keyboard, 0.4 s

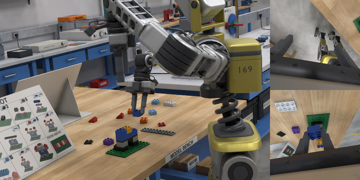R -30 503 1770, -19 91 -36, 88 0 -48, 30. L -56 248 1278, 0 100 0, 9 0 100, 110. Base. Camera 628, -2 23 97, 100 8 0

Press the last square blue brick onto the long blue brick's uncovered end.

R> a22 f8 s59 e8 x10
